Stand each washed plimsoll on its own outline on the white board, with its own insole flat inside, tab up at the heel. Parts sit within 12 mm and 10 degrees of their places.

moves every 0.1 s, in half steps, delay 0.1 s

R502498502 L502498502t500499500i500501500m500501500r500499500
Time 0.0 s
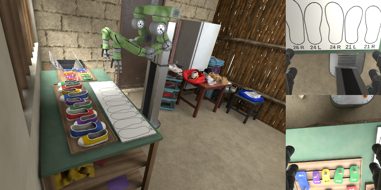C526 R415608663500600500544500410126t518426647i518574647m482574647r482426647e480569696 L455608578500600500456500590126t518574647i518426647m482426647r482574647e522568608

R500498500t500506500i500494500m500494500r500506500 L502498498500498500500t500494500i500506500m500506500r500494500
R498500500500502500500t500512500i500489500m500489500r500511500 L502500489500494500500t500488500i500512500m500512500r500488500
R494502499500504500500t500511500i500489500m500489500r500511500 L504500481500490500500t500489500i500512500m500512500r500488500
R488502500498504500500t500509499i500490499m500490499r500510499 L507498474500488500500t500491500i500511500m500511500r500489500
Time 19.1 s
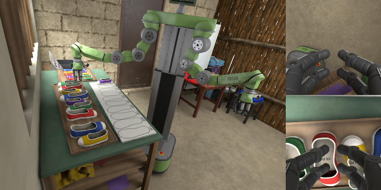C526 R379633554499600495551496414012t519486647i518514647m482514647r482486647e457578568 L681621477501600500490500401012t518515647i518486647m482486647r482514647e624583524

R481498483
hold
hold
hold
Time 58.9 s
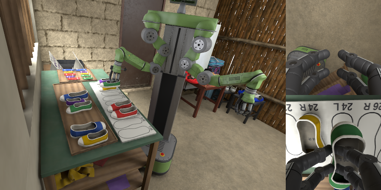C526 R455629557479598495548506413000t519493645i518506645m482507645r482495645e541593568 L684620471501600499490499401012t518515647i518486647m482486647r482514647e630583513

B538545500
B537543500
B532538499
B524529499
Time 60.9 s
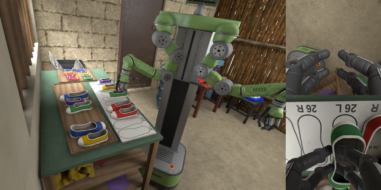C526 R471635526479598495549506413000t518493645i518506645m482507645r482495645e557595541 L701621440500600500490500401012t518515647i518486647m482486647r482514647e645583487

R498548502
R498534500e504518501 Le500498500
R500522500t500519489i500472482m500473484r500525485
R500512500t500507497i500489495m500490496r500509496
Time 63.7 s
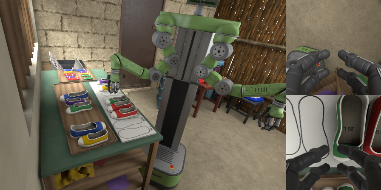C526 R452632520497600499550501413012t519486646i518514647m482513646r482486647e524592535 L701621441500600500490500401012t518515647i518486647m482486647r482514647e645583487

R485498444499498496500
R469496435496498501500
R450498432494500501500
R433502429492500502500
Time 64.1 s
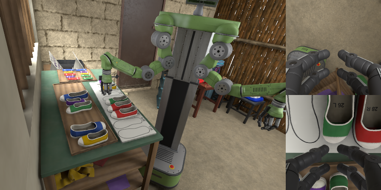C526 R446632506500600499551499414012t519486646i518514647m482513646r482486647e514592530 L701621441500600500490500401012t518515647i518486647m482486647r482514647e645583487

R417502426492498502500
R408502424492498502500
R413500429493500503500
R428498441493500503500
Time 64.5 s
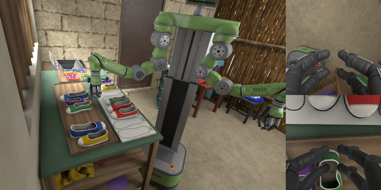C526 R431633492500600495552495414012t519486646i518514647m482513646r482486647e500590523 L701621440500600500490500401012t518515647i518486647m482486647r482514647e645583487

R452498460
R471500477
R486500490
hold
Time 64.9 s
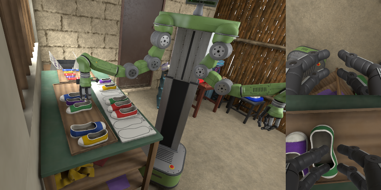C526 R419633482500600492552493415012t519486646i518514647m482513646r482486647e488586517 L701621440500600500490500401012t518515647i518486647m482486647r482514647e645583487

hold
hold
hold
hold
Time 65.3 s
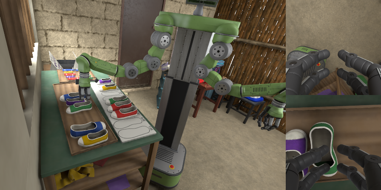C526 R418633482499600492552493415012t519486646i518514647m482513646r482486647e488586517 L701621440501600500490500401012t518515647i518486647m482486647r482514647e645583487

R503498504
hold
hold
R502502502
R500514500
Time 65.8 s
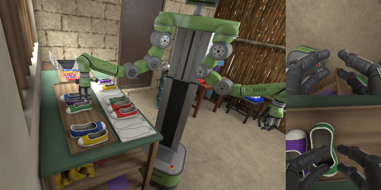C526 R419633482499600492552493415012t519486646i518514647m482513646r482486647e488586517 L701621440501600500490500401012t518515647i518486647m482486647r482514647e645583487

R498528498
R495540497
R495546497
R498546498
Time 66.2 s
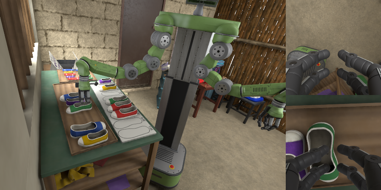C526 R418641481499600492552493415012t519486646i518514647m482513646r482486647e488589517 L701621440501600500490500401012t518515647i518486647m482486647r482514647e645583487

R500538502498502502500t500502500i500497500m500499500r500503500
R500524502t500504500i500495500m500496500r500505500
R502514502i500495500r500505500
R500506502t500504500i500495500m500496500r500505500
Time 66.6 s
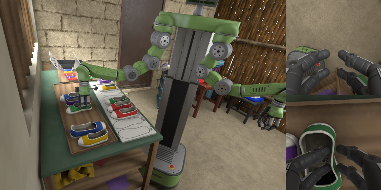C526 R418647481498600491551493414005t519489646i518511647m482511646r482490647e489591517 L701621440501600500490500401012t518515647i518486647m482486647r482514647e645583487

Rt500504501i500495500m500496501r500505500
Rt500504501i500499500m500496501r500502500
Rt500499500m500495500r500500499
Rt500510495i500484493m500486493r500515493
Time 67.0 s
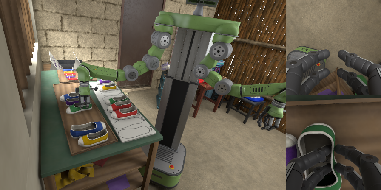C526 R417648481498600491551493414002t519491648i518510647m482508648r482491647e489591518 L701621440500600500490500401012t518515647i518486647m482486647r482514647e644583487

Rt500520488i500470482m500473483r500529483
Rt500528483i500462473m500464474r500539473
Rt500526483i500463474m500466475
R502494502r500537474
